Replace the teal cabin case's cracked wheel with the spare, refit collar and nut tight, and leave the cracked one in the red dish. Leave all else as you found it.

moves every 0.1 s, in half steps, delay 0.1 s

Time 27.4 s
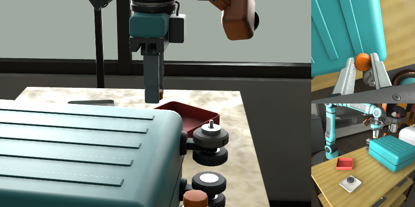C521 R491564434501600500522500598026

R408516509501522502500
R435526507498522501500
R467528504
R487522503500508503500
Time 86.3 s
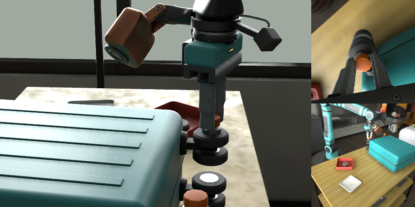C521 R521574431500600500429500430026

R503498500502636499500
R503498500500634500500
R503498500500634500500
R503498500500636500500
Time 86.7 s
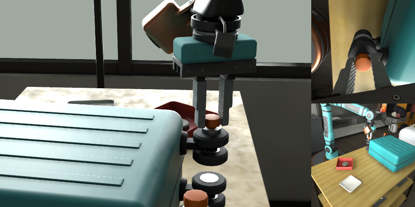C521 R521574431499600500400499495026

R503498500500636497500
R503496500499636498500
R503496500499628498500
R503496500500590500500
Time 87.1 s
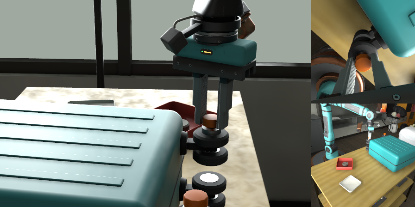C521 R521574431499600500436500577026

hold
hold
R504496502499506498500
hold
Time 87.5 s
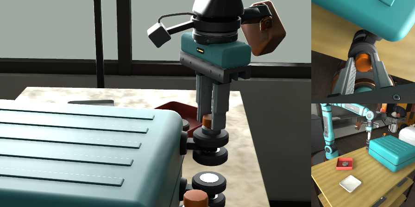C521 R521574431500600500451500587026

hold
R503496500500504500519
hold
hold
R501498502
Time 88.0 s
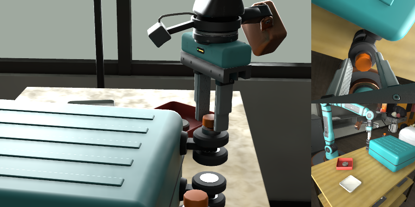C521 R521574431499600500452499588045

R501498502
R501486502
R503466500500500500540
R503434500500500500540
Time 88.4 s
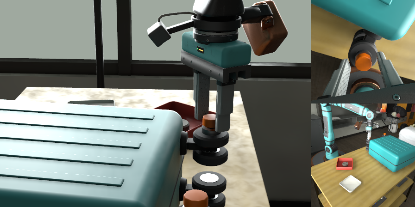C521 R521572431500600500452500588055

R501408502500500500540
R501408502500500500533
R501426502
R503458500
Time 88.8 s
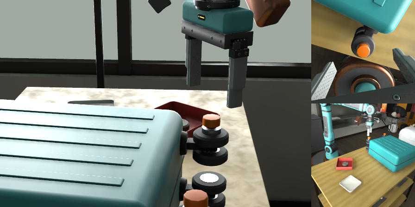C521 R521559431500600500452500588110

hold
R501494502
hold
R501498502
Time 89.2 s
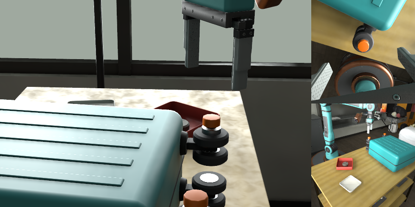C521 R521555431500600500452500588109

hold
hold
hold
hold
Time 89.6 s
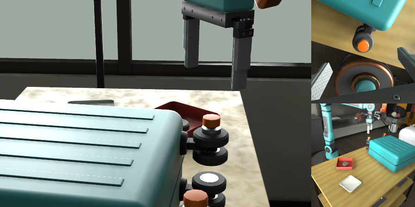C521 R521555431500600500452500588109

hold
hold
hold
hold
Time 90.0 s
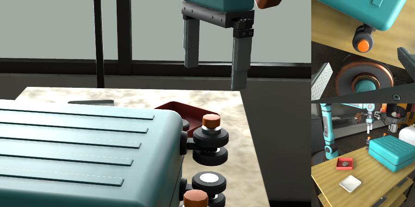C521 R521555431500600500452500588109

done
